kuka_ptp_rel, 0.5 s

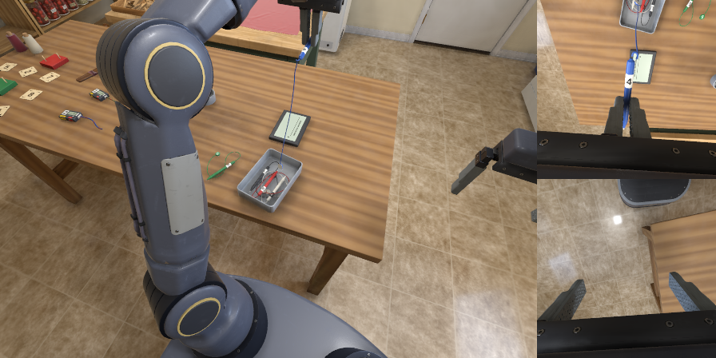R joints -11 8 7 89 -20 90 19, 403 -208 262, 0 0 -100, 0 100 0, 110. L joints -22 27 -6 45 -21 98 13, 545 196 376, 25 1 -97, -6 100 -1, 7. Torso joints 420. Camera 38 33 624, 52 26 -81, 45 -89 0

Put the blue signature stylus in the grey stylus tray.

R: PTP_REL {A1 0.02, A2 0.08, A3 -0.02, A4 -0.06, A5 0.00, A6 -0.01, A7 -0.03}
L: PTP_REL {A1 -1.18, A2 -12.80, A3 1.44, A4 17.06, A5 0.54, A6 1.40, A7 -3.42}
L: GRIP(0.0)
